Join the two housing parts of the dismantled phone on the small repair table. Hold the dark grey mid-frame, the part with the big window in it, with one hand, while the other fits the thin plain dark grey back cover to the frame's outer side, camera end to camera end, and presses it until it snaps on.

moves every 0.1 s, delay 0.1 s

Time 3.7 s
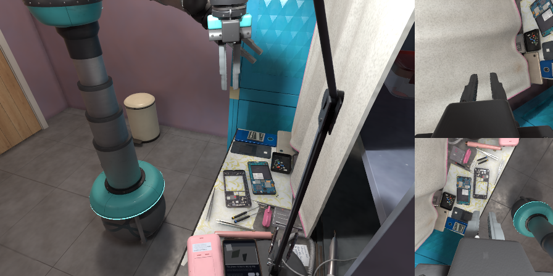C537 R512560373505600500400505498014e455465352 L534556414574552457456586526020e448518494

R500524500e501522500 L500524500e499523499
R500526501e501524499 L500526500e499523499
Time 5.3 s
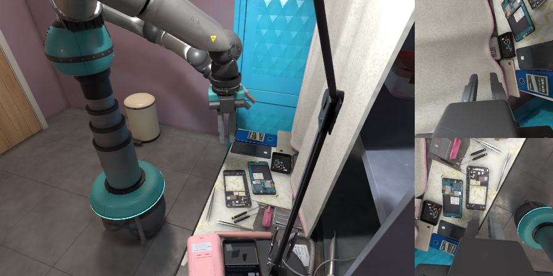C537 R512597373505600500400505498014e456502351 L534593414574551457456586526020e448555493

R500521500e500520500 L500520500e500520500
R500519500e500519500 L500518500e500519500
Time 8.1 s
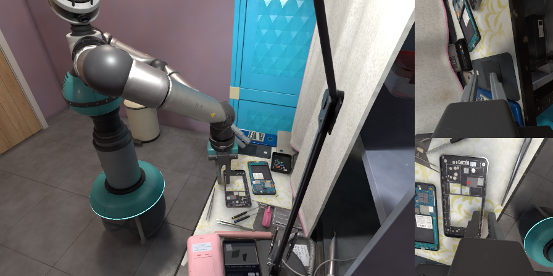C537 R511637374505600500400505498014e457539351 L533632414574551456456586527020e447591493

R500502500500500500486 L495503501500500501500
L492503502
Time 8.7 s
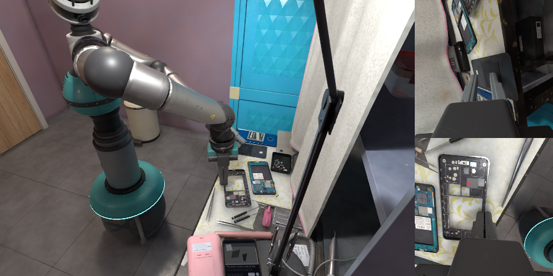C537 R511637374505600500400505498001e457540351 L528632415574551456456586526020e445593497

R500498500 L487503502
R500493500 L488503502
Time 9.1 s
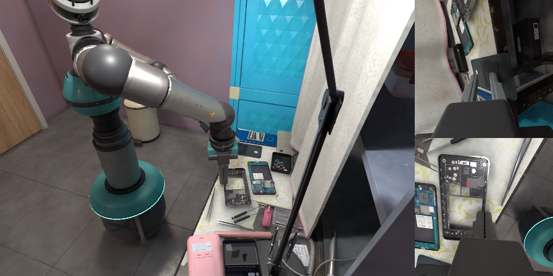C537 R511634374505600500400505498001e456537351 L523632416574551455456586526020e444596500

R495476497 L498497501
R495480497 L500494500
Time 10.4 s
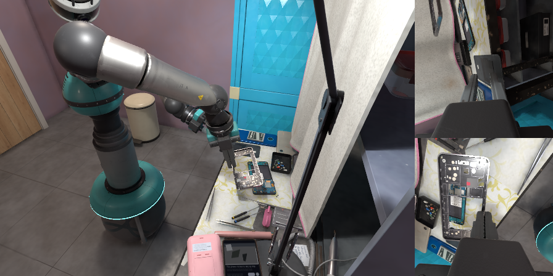C537 R521619380532593515406534493001e446529349 L512630419586535462468594514020e430612504

R528465525514494474500 L487507504494496485500
R525461525515495474500 L495510501495499486500
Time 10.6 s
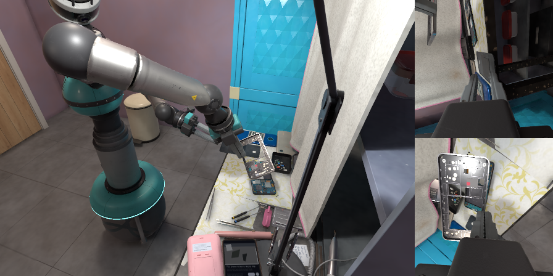C537 R528612385549583526415552493001e442530348 L508631421591523465478597508020e423617503

R520457525515497474500 L499512501495500486500e482513492
R517454525516498474500 L501512500495500487500
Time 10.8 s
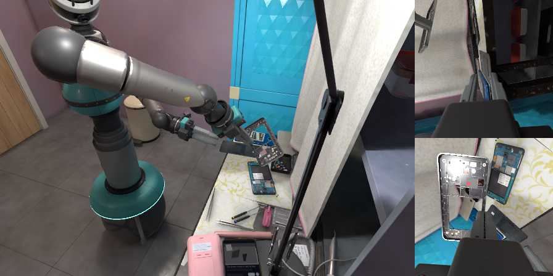C537 R534601392566564539430572499001e438532346 L508634421593510465491600503020e419620502

R514451524516498474500 L503508498497501491500
R511449522516499474500 L506503497499501495500
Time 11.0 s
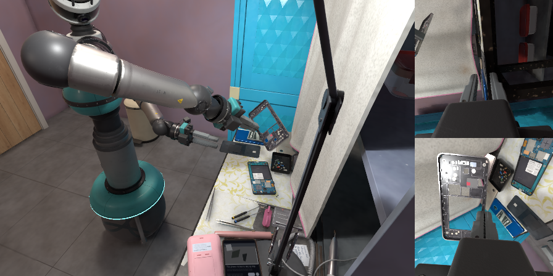C537 R537590397576545546446584508001e435535344 L508636421593502464498600500020e417621499

R509448520515501474500 L509500497
R507448518515502474500 L511500497
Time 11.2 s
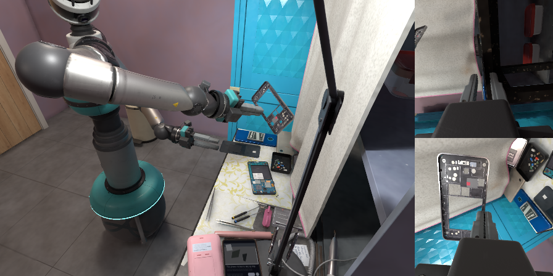C537 R538582401582530550458589516001e435535344 L509636420593500464500600500020e418621498

R505449515515502474500 L511499497
R503449513515503473500 L508499498
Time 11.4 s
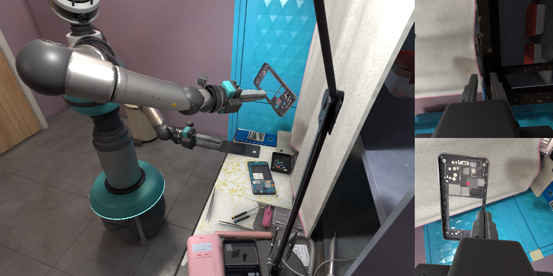C537 R540571405586507550476593527001e436537344 L512636419593500463500600500020e420620497

R502452512515504473500 L505500500
R501454512514504473500 L502500500499500500480
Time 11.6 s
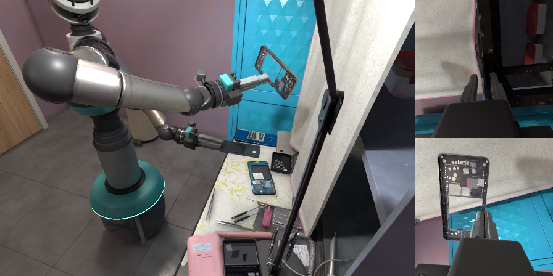C537 R540560407587485548496593537001e440541343 L513636419593500464500600500020e420620496

R500458511513504473500
R498462510513505473500
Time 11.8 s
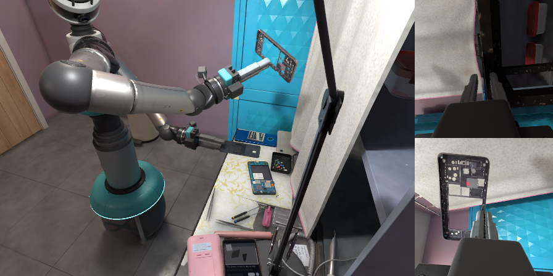C537 R541550410583463542515587547001e446547344 L514636419593500464500600499011e420620496

R497467510513506473500
R495471512512506473500
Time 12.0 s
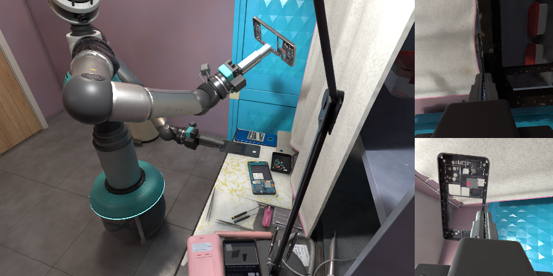C537 R540542412575443535534577554001e453555346 L514636419593500464500600499001e420620496

R494476514511506472500
R493482515510506472500 L500498500
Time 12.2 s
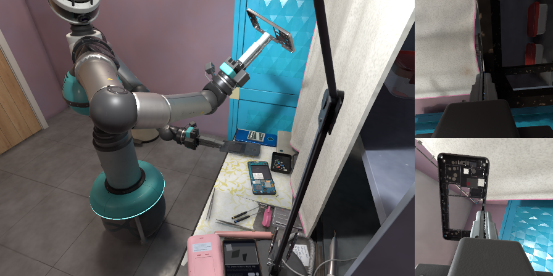C537 R539536415562426526551563558001e462563352 L513636419593500464500600499001e420620496

R492489517510507472500 L500495500
R490495519509507472500 L500492500
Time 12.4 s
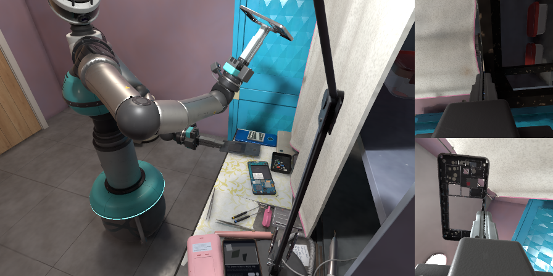C537 R538532418546413517566546559001e470571359 L513635419593500464500600499001e420620496

R489501522508506473500 L500488500
R488506523507505474500 L500485500
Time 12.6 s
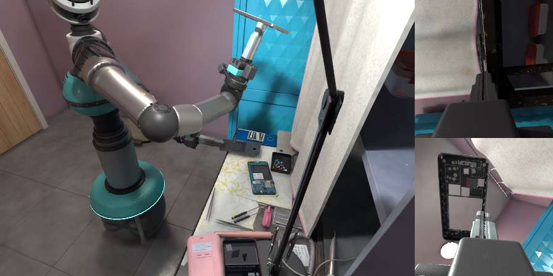C537 R535532423527404508577527558001e477578370 L513633419593500464500600499001e421620497

R490508520506504480500e521514542 L500483500
R493506513504503487500 L500484500
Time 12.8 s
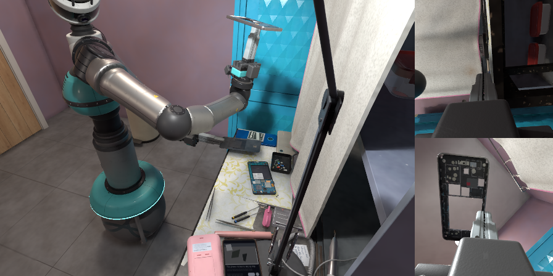C537 R533533428509400502582509556001e482582380 L513630419593500464500600499001e421619498

R496502506502502493500 L500487500
L500491500
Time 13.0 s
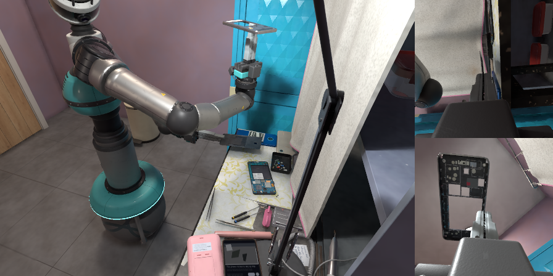C537 R531534430501400500584501554001e484583383 L513627419593500464500600499001e421619498

R501500500 L500495500
hold
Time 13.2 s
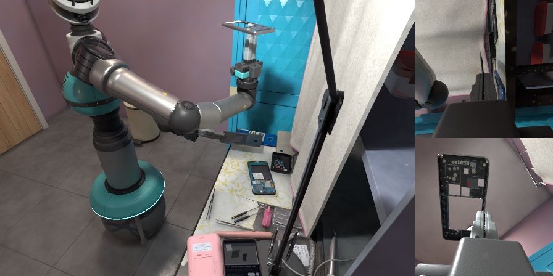C537 R531534430500400499584500554001e484583384 L513625419593500464500600499001e422619499

hold
hold
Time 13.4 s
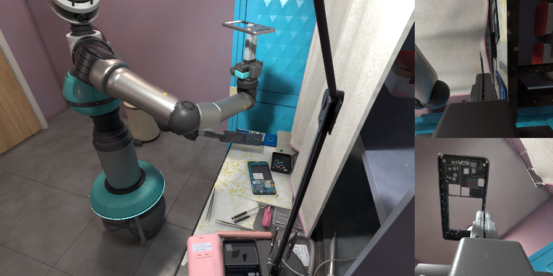C537 R531534430500400499584500554001e484583384 L513625419593500464500600499001e422619499

L503498509496499502500
L507496520490499505500
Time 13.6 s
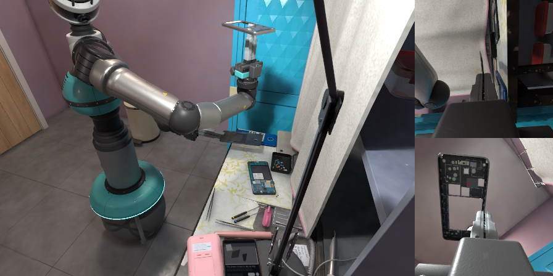C537 R531534430500400499584500554001e484583384 L514624421593500464499600497001e421619500

L512493534482498510500
L516489546475498513500
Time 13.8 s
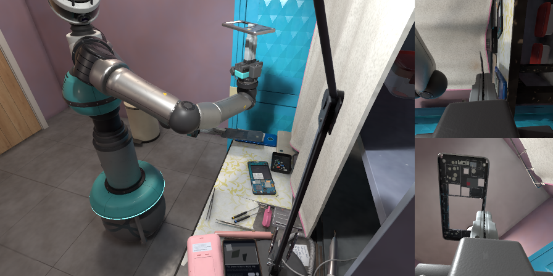C537 R531534430500400500584500554001e484583384 L516623428594503465492598484001e421619504

L517485550472498514500
L517482550472498514500e500488535
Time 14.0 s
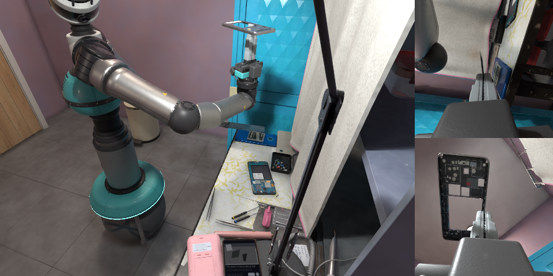C537 R531534430500400500584500554001e484583383 L520620439594506466481591464001e420617511

L516478548472499513500e502484535
L515474546471499513500e503481535
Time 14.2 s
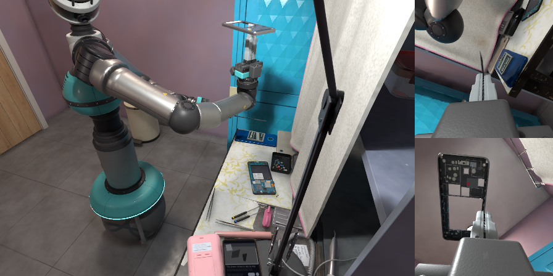C537 R531534430500400500584500554001e484583383 L524616449593508465473580446001e420614519

L514468543471499513500
L513463538472500513500
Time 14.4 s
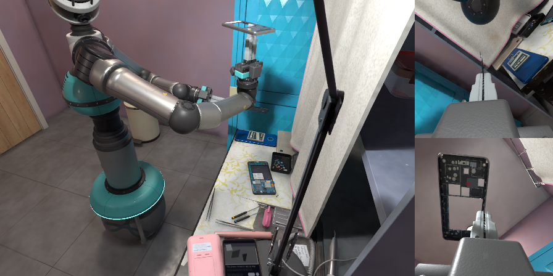C537 R531534430500400500584500554001e484583383 L527609459593510463466563430001e421609527

L511456534471501513500
L508450530471502513500
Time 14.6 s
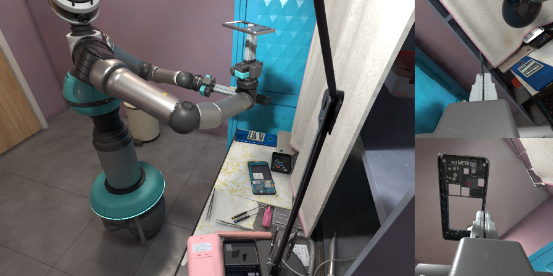C537 R531534430500400500584500554001e484583383 L529600467591510461460542419001e423602534

L506444524471503512500
L504439519472503512500
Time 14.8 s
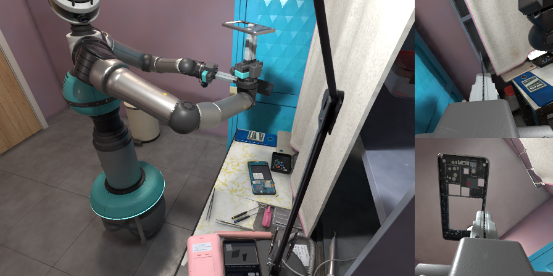C537 R531534430500400500584500554001e484583383 L531588472589510456455520413001e424593540

L502435513472504513500e508451521
L500433507472504513500e508450516
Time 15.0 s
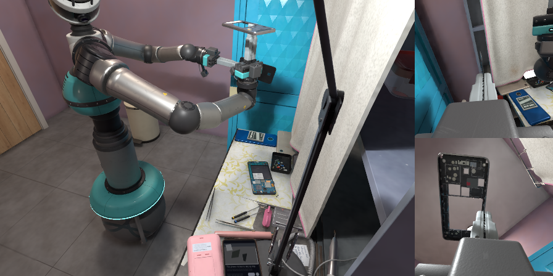C537 R531534430500400500584500554001e484583384 L531574475587509452452497412001e426583544

L497432501473505513500e508453510
L494431495473506513500
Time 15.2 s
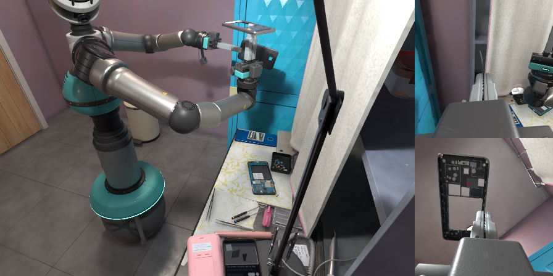C537 R531534430500400500584500554001e484583384 L530555476584507446450469419001e428573547

L492433491473506514500
L490436485473507514500
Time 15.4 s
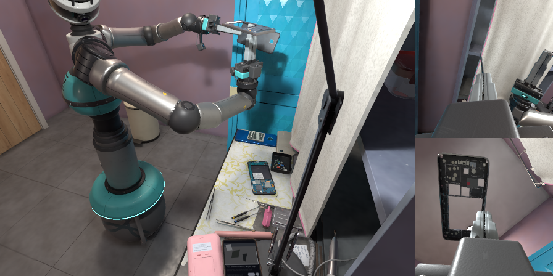C537 R531534430500400500584500554001e484583384 L529544474582505442451453427001e429565547

L488443480474508515500
L487452477474509516500e512482490
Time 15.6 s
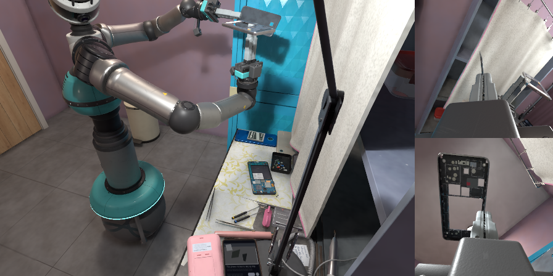C537 R531534430500400499584500554001e484583384 L527531470578502437454434441001e432560545

L485465474474509516500e510489490
L483478471475509517500
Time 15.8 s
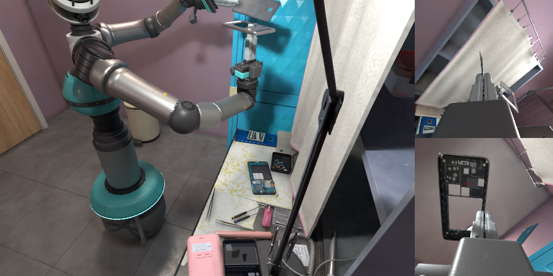C537 R531534430500400499584500554001e484583384 L523522463572498431462415463001e434558543

L482492469477509518500
L482504468478509519500
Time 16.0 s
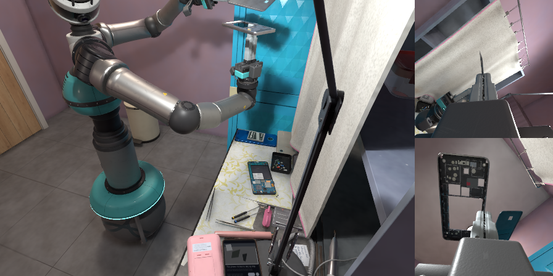C537 R531534430500400499584500554001e484583384 L520521458569497427470408476001e436558541

L482513469479509519500
L483519472481508518500
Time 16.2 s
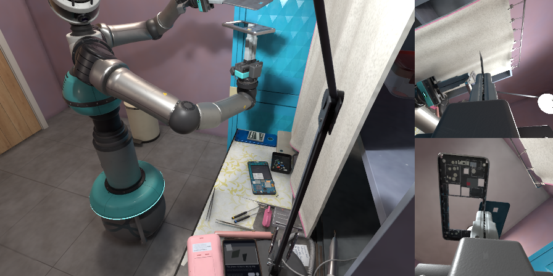C537 R531534430500400499584500554001e484583384 L515523451564494424483402493001e437562539

L487517479487505513500
L492512487492503508500
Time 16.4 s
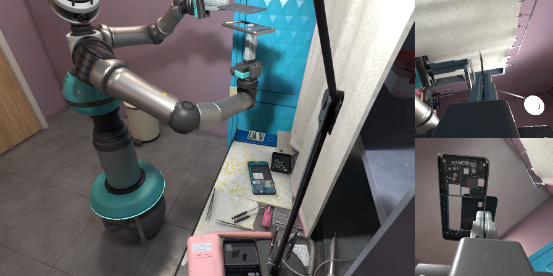C537 R531534430500400500584500554001e484583384 L512527446562493422493400504001e438566538

L496506494496502504500
hold
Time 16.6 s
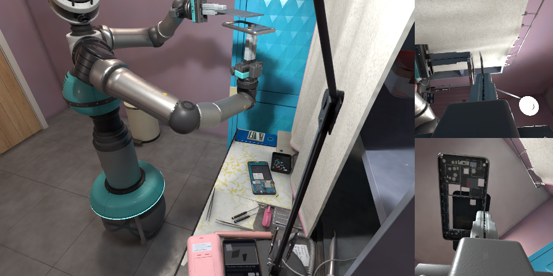C537 R531534430500400500584500554001e484583384 L511529445561492421497400508001e438568537

hold
hold
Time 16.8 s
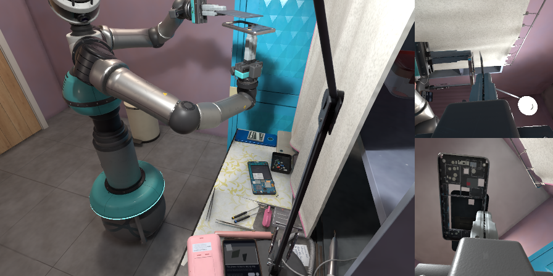C537 R531534430500400500584500554001e484583384 L511529445561492421497400508001e438568537

L502501497
L504503492501500500500
L506506486
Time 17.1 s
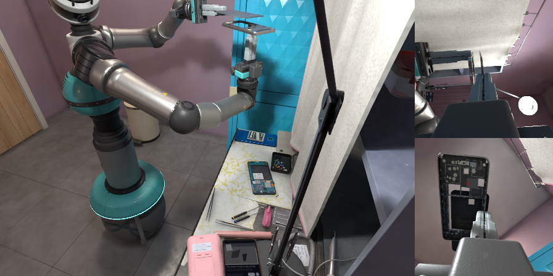C537 R531534430500400500584500554001e484583384 L512529444561492421497400507001e439568536

L507507484501499500500
L506507484502499500500
